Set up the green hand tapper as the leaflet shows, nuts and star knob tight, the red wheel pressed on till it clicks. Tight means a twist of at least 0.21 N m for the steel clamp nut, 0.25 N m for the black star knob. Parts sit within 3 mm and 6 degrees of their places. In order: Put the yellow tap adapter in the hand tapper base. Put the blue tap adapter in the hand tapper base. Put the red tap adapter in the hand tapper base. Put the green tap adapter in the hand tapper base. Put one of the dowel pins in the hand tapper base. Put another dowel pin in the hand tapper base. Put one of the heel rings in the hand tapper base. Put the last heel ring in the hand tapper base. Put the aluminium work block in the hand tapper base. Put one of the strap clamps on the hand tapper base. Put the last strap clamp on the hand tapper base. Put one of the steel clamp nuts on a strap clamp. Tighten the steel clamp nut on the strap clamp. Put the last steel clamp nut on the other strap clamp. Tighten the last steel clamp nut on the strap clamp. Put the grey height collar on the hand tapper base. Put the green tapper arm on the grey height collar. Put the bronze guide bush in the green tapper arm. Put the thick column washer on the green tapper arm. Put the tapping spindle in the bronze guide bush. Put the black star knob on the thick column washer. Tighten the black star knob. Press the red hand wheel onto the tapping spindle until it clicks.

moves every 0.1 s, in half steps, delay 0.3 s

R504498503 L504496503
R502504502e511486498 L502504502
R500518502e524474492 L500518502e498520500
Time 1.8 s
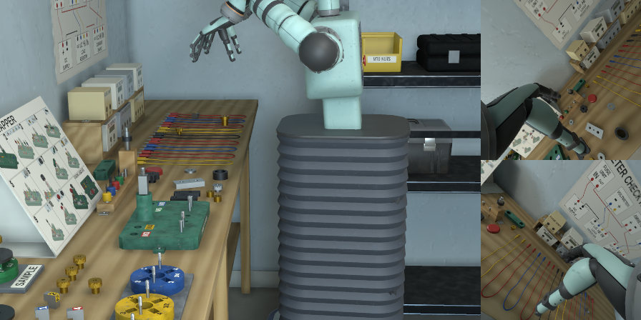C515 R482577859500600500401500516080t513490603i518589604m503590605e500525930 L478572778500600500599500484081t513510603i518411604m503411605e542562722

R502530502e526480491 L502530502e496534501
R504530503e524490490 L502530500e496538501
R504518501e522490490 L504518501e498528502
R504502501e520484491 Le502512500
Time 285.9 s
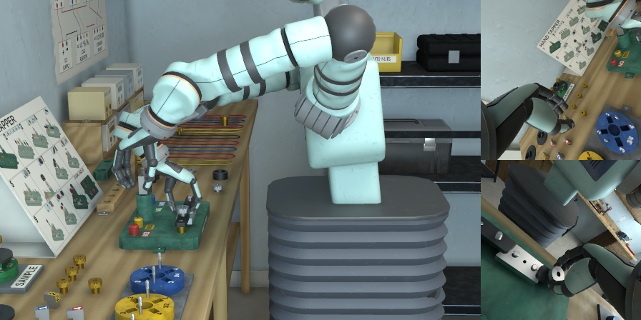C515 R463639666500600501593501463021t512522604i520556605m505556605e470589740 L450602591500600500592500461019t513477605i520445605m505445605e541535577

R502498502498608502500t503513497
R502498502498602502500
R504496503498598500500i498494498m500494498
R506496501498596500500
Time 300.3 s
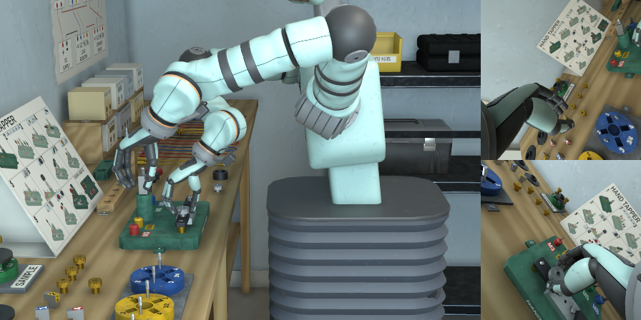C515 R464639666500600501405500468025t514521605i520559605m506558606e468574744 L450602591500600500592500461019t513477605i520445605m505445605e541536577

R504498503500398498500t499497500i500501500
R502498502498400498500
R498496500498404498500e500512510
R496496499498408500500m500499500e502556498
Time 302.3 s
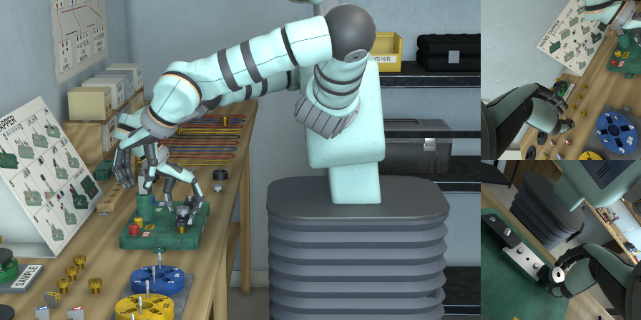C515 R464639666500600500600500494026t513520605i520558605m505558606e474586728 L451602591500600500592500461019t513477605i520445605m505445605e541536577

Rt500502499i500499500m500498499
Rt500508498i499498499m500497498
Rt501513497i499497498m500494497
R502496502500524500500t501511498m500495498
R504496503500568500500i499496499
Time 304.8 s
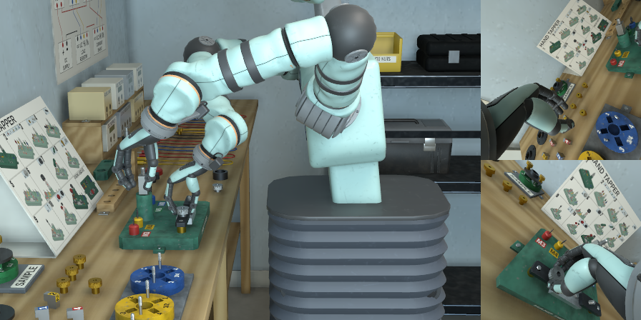C515 R464640666499600500404499527020t513523604i520556605m505556606e474563727 L451602591500600500592500461019t513477605i520445605m505445605e541535577

R502496502500482500500t500505499i499497499m500497499
R502496502502446500500t499500500i500501500m500501500
R504498503502410500500t499499500
R504498503500396500500t499499500i500502500m500502500
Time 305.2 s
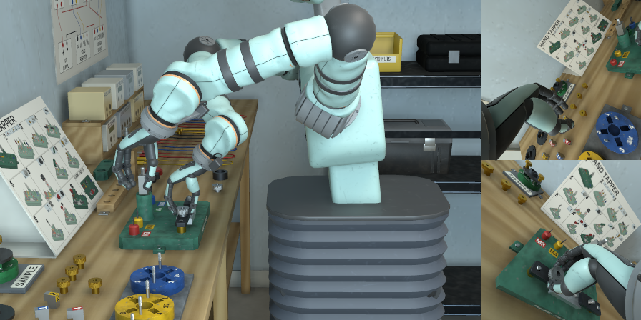C515 R464640666500600500402500521021t514522605i520556605m505555606e473564728 L451602591500600500592500461019t513477605i520445605m505445605e541535577

R502498502498394500500t500498500i500502500m500502500
R502498502500394500500t500496500i500504500m500504500
R504498503500394498500t500496500i500504500m500505500
R504498503500400498500i500503500
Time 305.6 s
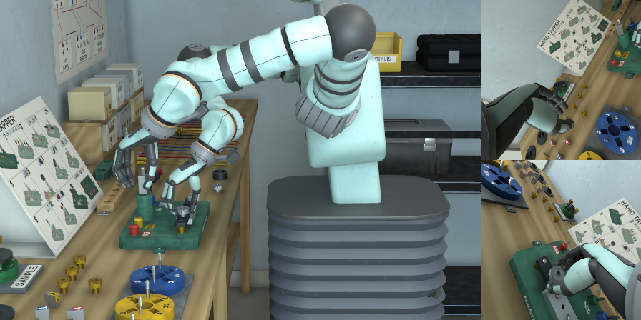C515 R464640666499600501414500449025t513521605i520559605m504558606e468572748 L450602591500600500592500461019t513477605i520445605m505445605e541535577

R502496502498406498500m501502499
R500496500498412498500
R496494499498416500500e499544504
R498496500498414500500
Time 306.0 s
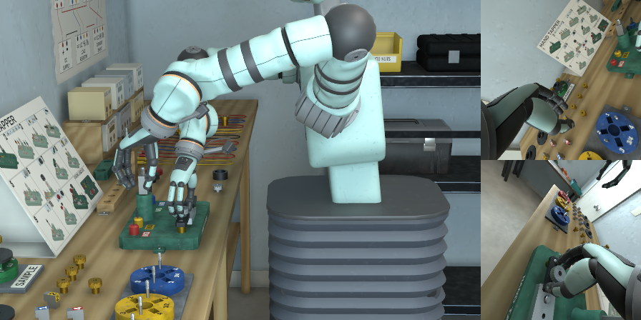C515 R464640667499600502474502403033t513517605i520562606m505563606e467572759 L451602591500600500592500461019t513477605i520445605m505445605e541535577

R502496502498404498500
R504496501500396498500
R504496499500392498500
R504496499502392500500
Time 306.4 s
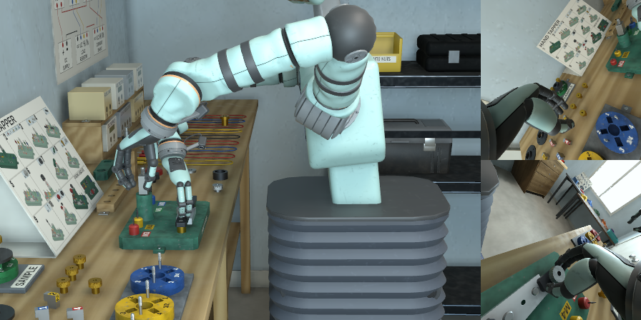C515 R463640667499600501541501409033t513517605i520563606m505563605e467584757 L450602591500600500592500461019t513477605i520445605m505445605e541536577

R504498501502394500500
R502498500502404500500e531482388
R502496502502442502500
hold
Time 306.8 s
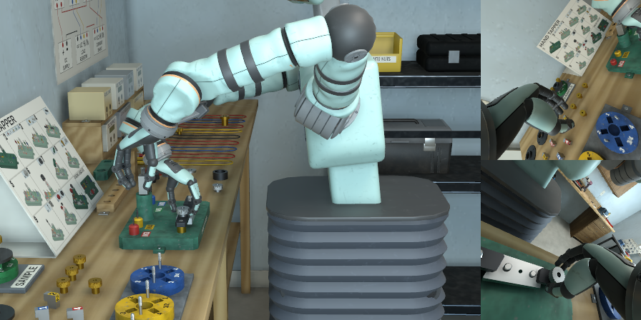C515 R464640666500600500595500469033t513517605i520563606m505563605e471588736 L450602591500600500592500461019t513477605i520445605m505445605e541536577

R503498505
hold
Rt500504500i500496500m500497500
Rt500506500i500494500m500495500
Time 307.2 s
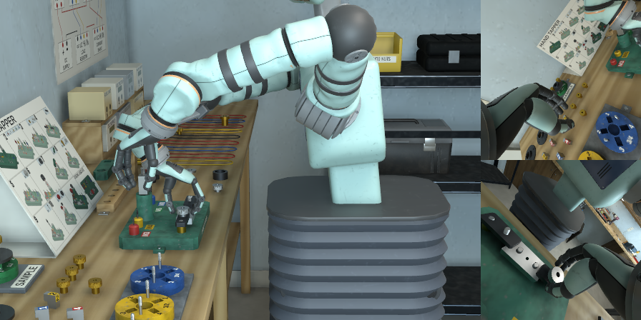C515 R464640666500600500600500494033t513517605i520563606m505563605e474586728 L451602591500600500592500461019t513476605i520445605m505445605e541535577

hold
Rt500505500i500494500m500495500
Rt499500500i500494500m500495500
Ri500499499m500495500
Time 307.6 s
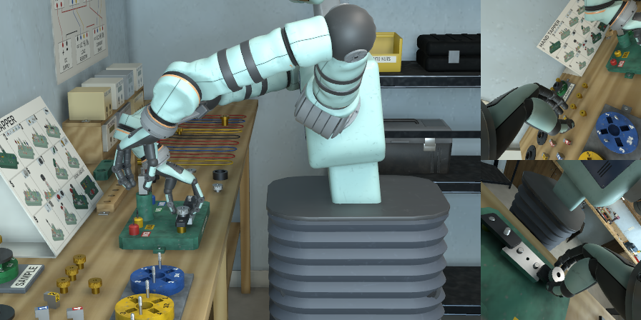C515 R464640666499600500600501494025t513520605i520558606m505559605e474586728 L451602591500600500592500461019t513477605i520445605m505445605e541535577

Rt500503499i499498499m500499500
Rt501510498i499497499m500499499
Rt501514497i499494499m500497498
Rt501511497i499495499
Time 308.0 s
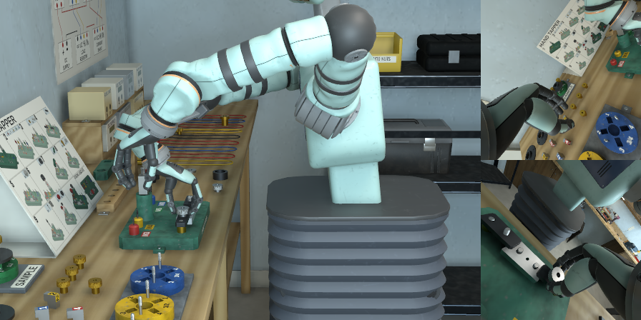C515 R464640666499600500600501493023t513519605i521556605m505555606e474586728 L451602591500600500592500461019t513477605i520445605m505445605e541535577

R504496503500510500500t501510498i499494499
R504498503500550500500e485518550
R504498503500590500500
R501496504498606502500
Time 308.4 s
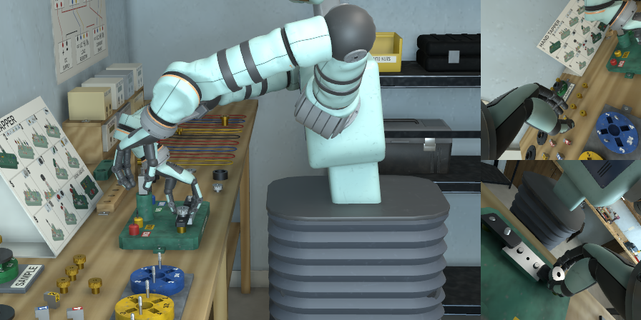C515 R464640666499600500600501490021t513522605i520555606m505556605e473586729 L450602591500600500592500461019t513477605i520445605m505445605e541535577

R501498504498608502500t502512497m500496499
R502498502498608500500t502513497i499493498
R502498502498608500500m499494498
R502498502498602502500
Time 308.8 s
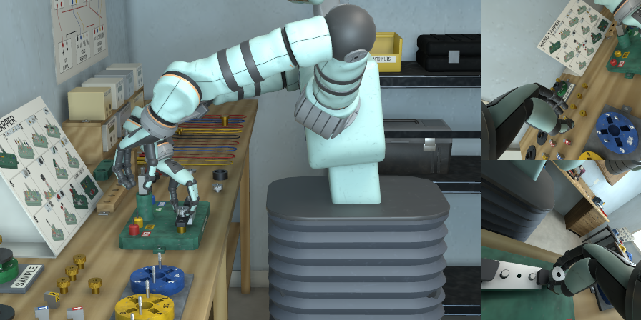C515 R464640666498600501566502425021t512522605i520555606m506557605e468588751 L451602591500600500592500461019t513477605i520445605m505445605e541536577

R502498502498594502500
R504498503498592500500
R503498505498592500500
R502498502498594502500
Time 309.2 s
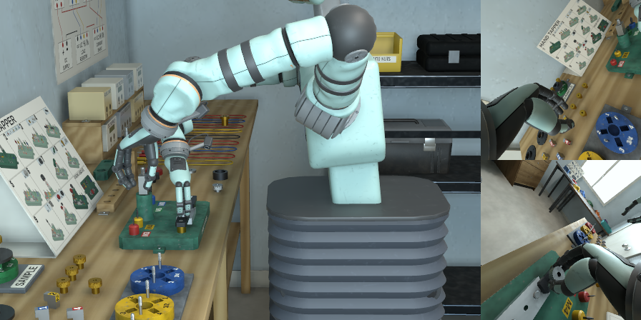C515 R464640666499600502493501400021t512522605i521555606m505556605e467576760 L451602591500600500592500461019t513477605i520445605m505445605e541536577

R502498502499602504500
R502498502499608504500e504484421
R502498502500608502500
R502498502502608502500
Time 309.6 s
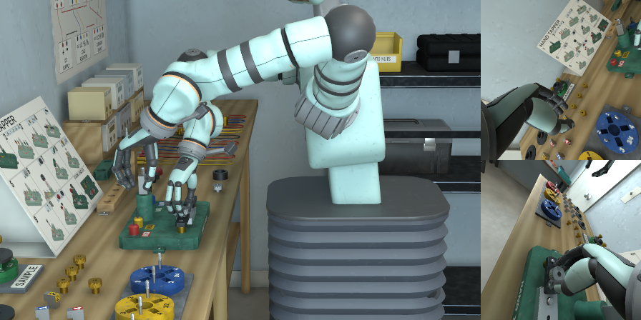C515 R464640666501600500435501424020t512523605i521556606m505557605e467575757 L450602591500600500592500461019t513477605i520445605m505445605e541536577

R502498502504608503500
R502496502504588503500t502511497i498491498
R502496502502546502500
R501496504
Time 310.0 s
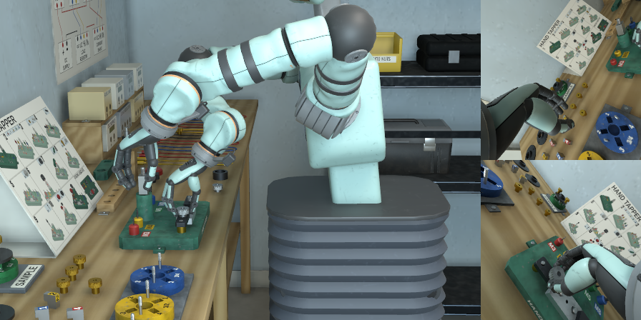C515 R464640666500600499400500507020t513523605i521556606m505556605e471568733 L451602591500600500592500461019t513477605i520445605m505445605e541535577

hold
hold
R502496502502494500500t500507498i499495498m500497499
R502496502502482500500t500501500i500499500m501500500
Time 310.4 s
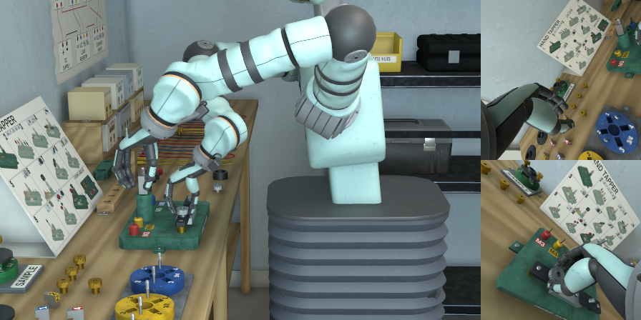C515 R464640666500600500404500527020t514522605i521555606m505556605e473566727 L450602591500600500592500461019t513477605i520445605m505445605e541535577

R503498505500446500500t500499500i500501500m500501500
R503498505500410500500t499499500i500502500m500502500
R502498502500396500500t499498500i500502500m500502500e476540595
R502498502500394500500t499497500i500502500m500503500
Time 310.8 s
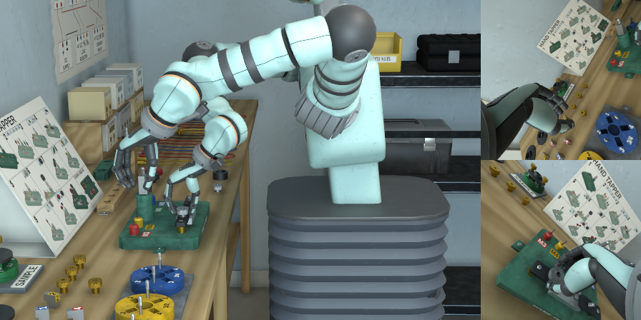C515 R464640666500600501400500506023t514521605i521557606m505557605e471568733 L451602591500600500592500461019t513477605i520445605m505445605e541535577

R504496503500392500500t500495500i499506499m500505500
R502496502500394498500t500496500i499505499m500503500
R502498500498398498500i499503499
R502498500498404498500t499499500
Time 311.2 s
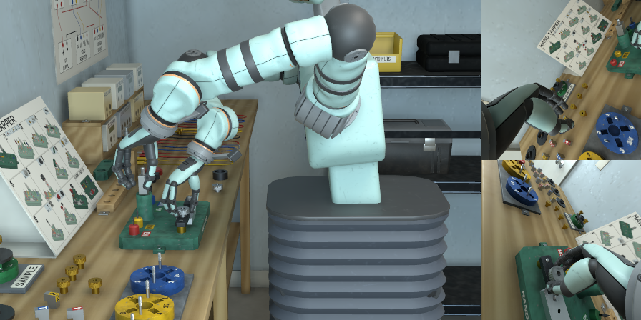C515 R464640667499600502420500440027t513519605i521559606m505559605e467574748 L450602591500600500592500461019t513477605i520445605m505445605e541535577

R500496502498408498500t499500500i500499500
R496494501498412500500e502548502
R498494500498410500500
R502496500500400498500
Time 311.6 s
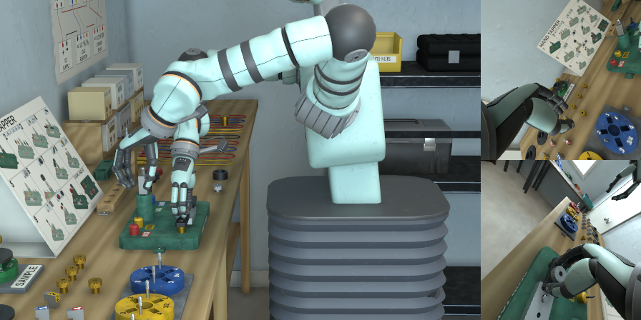C515 R464640667499600502493502400034t513516605i520563605m505562605e467575760 L451602591500600500592500461019t513477605i520445605m505445605e541536577

R504496501500394498500
R504496501500394498500
R504496499500394498500
R504498499502392500500
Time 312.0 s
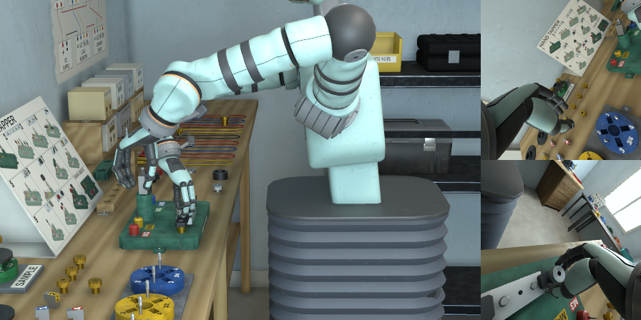C515 R463640667499600501563501422033t513516605i520562605m505562605e468588752 L450602591500600500592500461019t513477605i520445605m505445605e541536577

R504498501502410500500e530480396
R502496502502454500500
R501496504502486502500
R501496504502498502500
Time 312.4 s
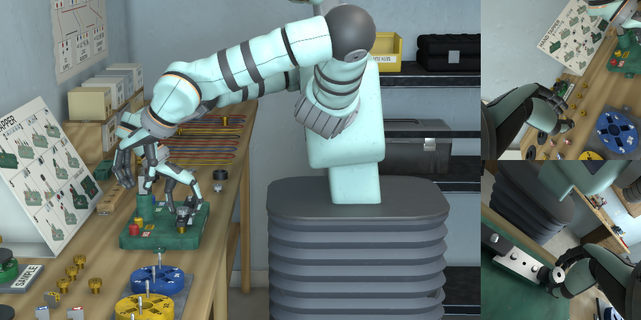C515 R464640666501600499599499488033t512516605i520562605m505562605e473587730 L451602591500600500592500461019t513477605i520445605m505445605e541535577

hold
hold
Rt500506500i500496500m501496500
Rm501495500
